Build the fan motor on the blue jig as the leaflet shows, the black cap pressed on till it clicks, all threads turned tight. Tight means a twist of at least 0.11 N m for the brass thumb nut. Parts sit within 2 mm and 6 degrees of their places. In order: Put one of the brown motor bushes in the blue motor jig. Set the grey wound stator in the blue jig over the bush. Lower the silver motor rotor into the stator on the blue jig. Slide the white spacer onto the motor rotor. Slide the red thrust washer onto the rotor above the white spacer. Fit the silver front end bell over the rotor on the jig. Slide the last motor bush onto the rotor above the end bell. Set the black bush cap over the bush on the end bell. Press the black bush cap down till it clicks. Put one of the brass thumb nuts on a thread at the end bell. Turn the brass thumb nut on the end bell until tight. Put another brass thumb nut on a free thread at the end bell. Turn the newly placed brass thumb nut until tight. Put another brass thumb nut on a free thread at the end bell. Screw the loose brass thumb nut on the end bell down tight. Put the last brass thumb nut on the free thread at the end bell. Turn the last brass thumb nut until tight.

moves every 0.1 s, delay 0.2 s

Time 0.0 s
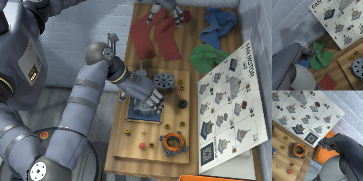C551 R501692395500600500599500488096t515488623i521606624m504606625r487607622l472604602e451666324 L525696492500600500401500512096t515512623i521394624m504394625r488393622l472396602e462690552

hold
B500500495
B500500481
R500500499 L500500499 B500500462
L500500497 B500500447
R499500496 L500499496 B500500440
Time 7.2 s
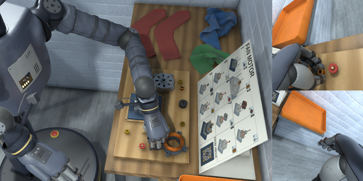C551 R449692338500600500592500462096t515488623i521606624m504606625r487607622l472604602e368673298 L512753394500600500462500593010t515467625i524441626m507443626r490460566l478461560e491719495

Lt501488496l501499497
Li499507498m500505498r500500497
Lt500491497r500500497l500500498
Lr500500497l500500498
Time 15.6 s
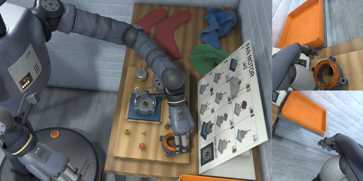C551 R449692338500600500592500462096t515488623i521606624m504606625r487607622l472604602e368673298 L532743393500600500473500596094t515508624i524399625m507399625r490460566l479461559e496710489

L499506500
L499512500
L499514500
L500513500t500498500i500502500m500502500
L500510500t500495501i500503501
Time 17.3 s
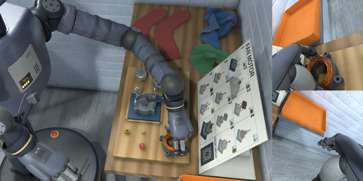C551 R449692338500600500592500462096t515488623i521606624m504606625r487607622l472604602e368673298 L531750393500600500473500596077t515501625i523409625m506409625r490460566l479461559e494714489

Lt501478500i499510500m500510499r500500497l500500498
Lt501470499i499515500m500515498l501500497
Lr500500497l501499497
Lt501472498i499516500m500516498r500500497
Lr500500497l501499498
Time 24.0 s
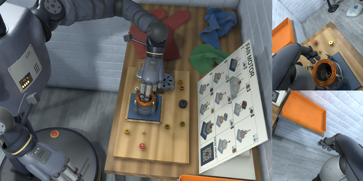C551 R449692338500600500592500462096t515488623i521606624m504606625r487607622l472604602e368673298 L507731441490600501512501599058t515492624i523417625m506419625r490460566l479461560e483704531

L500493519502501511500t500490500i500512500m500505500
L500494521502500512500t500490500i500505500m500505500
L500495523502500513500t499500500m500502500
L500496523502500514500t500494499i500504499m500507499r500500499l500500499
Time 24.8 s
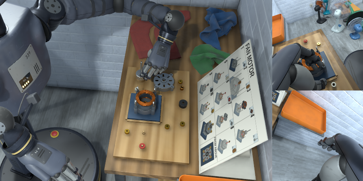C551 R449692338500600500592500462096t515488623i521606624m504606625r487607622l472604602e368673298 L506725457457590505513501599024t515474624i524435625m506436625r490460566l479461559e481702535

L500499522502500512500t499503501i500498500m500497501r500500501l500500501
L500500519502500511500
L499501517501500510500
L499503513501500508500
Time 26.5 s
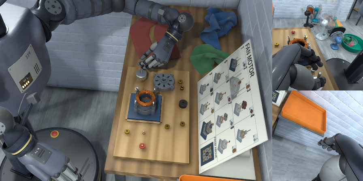C551 R449692338500600500592500462096t515488623i521606624m504606625r487607622l472604602e368673298 L505732474430571509513500599022t515471624i523435625m506435625r490460566l478461560e479704536

L500506500
L500504500
hold
hold
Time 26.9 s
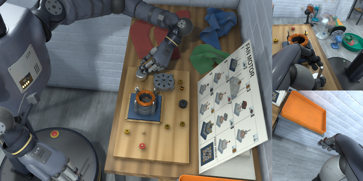C551 R449692338500600500592500462096t515488623i521606624m504606625r487607622l472604602e368673298 L505736474430571509513500599022t515471624i523435625m506435625r490460566l478461560e479705536

Lt500495500i500503500m500504500
hold
Lt500495500i500504500m500505500
Lt500495500i500504500m500505500
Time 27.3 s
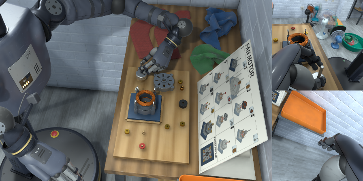C551 R449692338500600500592500462096t515488623i521606624m504606625r487607622l472604602e368673298 L505736474430571509513500599021t515471624i523435625m506435625r490460566l478461560e479705536

Lt500496500m500505500
Lt500496500i500504500m500505500
Lt500495500i500504500m500505500
Lt500501500i500504500m500505500
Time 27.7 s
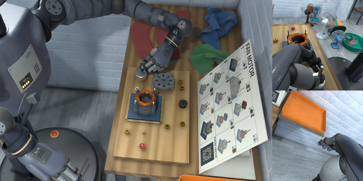C551 R449692338500600500592500462096t515488623i521606624m504606625r487607622l472604602e368673298 L505736474430571509513500599008t515464624i523440625m506442625r490460566l478461560e479705536

Lt500501500i500504500m500501500
Li500504500
Li500505500
Lt500495499i500501500m500503499
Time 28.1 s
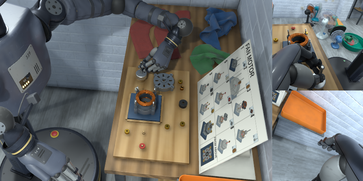C551 R449692338500600500592500462096t515488623i521606624m504606625r487607622l472604602e368673298 L505736474430571509513500599005t515465625i524445625m506446626r490460566l478461560e479705536

Lt501488496i499503498m500505498r500500498l501500498
Lt502484495i498505497m499507497r500500497
Lt501488496i499504498m499505498l501500497
Li499505498r500500497
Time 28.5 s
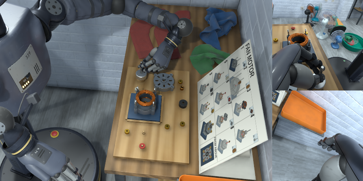C551 R449692338500600500592500462096t515488623i521606624m504606625r487607622l472604602e368673298 L505736474430571509513500599002t515463624i524446625m507446625r490460565l479461559e479705536

Lm500506497r500500497l501500497
hold
Lr500500497l500500498
L500499500l500500498
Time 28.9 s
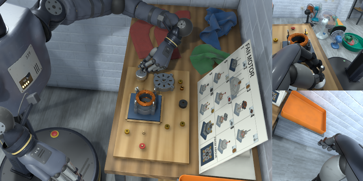C551 R449692338500600500592500462096t515488623i521606624m504606625r487607622l472604602e368673298 L505736474430571509513500599001t515462624i524446625m506446625r490460561l479461555e479705536

L499494500
L500488499r500499498l500499498
L500482498
L500478495t502487496i499506498m499507497
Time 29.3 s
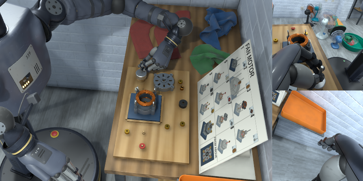C551 R449692338500600500592500462096t515488623i521606624m504606625r487607622l472604602e368673298 L505735474430571509513500599001t515462624i524446625m506446625r490460559l479461553e479705536

L501477491t502486495r499499499l500499499
L501479486t502485494i498507497m499508496e508494493
L502481480r500499499l500499499e510496489
L502482475r500499499e512499485
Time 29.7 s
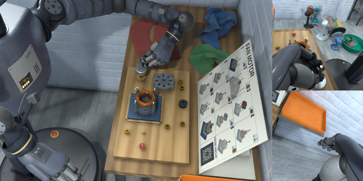C551 R449692338500600500592500462096t515488623i521606624m504606625r487607622l472604602e368673298 L505725470431571509513500599000t514462624i524446625m506447625r490459557l478459552e481702534

L502483470e514501481
L503485466e515500478
L503486464
L503486465
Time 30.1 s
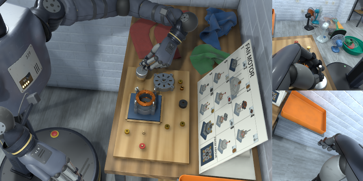C551 R449692338500600500592500462096t515488623i521606624m504606625r487607622l472604602e368673298 L506718458430571510513500599000t514461624i523446625m505447625r490458556l478459551e487702526

L503487466
L502489468
L502493473
L502497479499500500500
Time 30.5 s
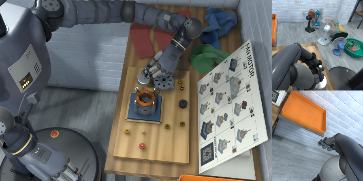C551 R449692338500600500592500462096t515488623i521606624m504606625r487607622l472604602e368673298 L507713443430571510513500599000t514461624i523446625m505447625r490458556l478459551e493702515

L501502486
L500504492
L500503497
hold
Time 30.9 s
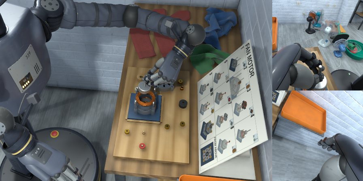C551 R449692338500600500592500462096t515488623i521606624m504606625r487607622l472604602e368673298 L508713436430571509514501599000t514461624i523446625m505447625r490458556l478459551e495702510

hold
hold
L501505500
L502511499
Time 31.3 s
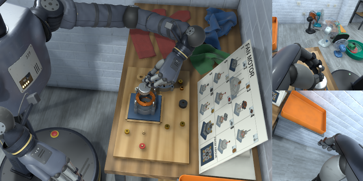C551 R449692338500600500592500462096t515488623i521606624m504606625r487607622l472604602e368673298 L508714436430571509513501599000t514461624i523446625m505447625r490458556l478459551e495703509

L503514498
L503514498t503486495r500499499
L502513499
L500511500
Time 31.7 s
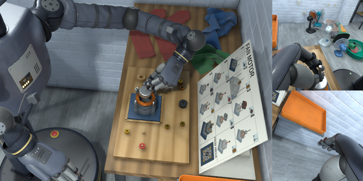C551 R449692338500600500592500462096t515488623i521606624m504606625r487607622l472604602e368673298 L509720435430571509513501599000t514461624i523446625m505447625r490458556l478459551e494705508

L500508500
L500506500
L500505500
L500505500
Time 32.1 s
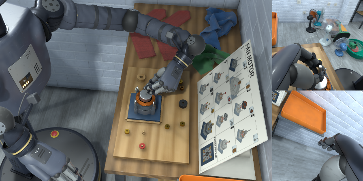C551 R449692338500600500592500462096t515488623i521606624m504606625r487607622l472604602e368673298 L509724435430571509513501599000t514462624i523446625m505447625r490457556l478459551e494707508

L499504501
L499504501
L499503502
L499503502e500498503
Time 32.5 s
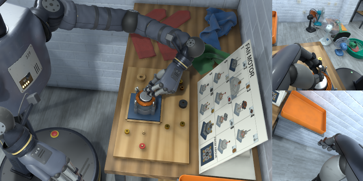C551 R449692338500600500592500462096t515488623i521606624m504606625r487607622l472604602e368673298 L509726435430571509513501599000t514462624i523446625m505447625r490457556l478459551e493708509

L498501502
L497500502
L497500502
L498500502
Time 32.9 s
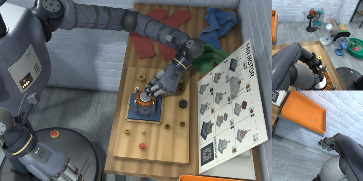C551 R449692338500600500592500462096t515488623i521606624m504606625r487607622l472604602e368673298 L508727436430571509513501599000t514462624i523446625m505447625r490457556l478459551e493707510

L499501502t502487496m500509495
L499502501
L500503501
L500503501
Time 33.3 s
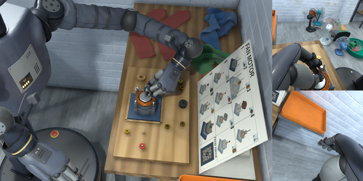C551 R449692338500600500592500462096t515488623i521606624m504606625r487607622l472604602e368673298 L508728436430571509513501599001t514462624i523447625m505447625r490457556l478459551e492708511

L499503500
L499504500
L500503500
L500502500
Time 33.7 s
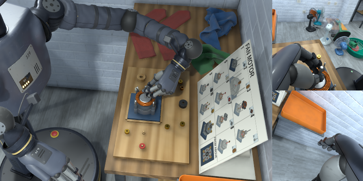C551 R449692338500600500592500462096t515488623i521606624m504606625r487607622l472604602e368673298 L508730437430571509513501599001t514462624i523447625m506447625r490457556l478459551e492708511

hold
hold
L499500501t502489496i499505498m500506497
Lt501496499i500502499m500502499
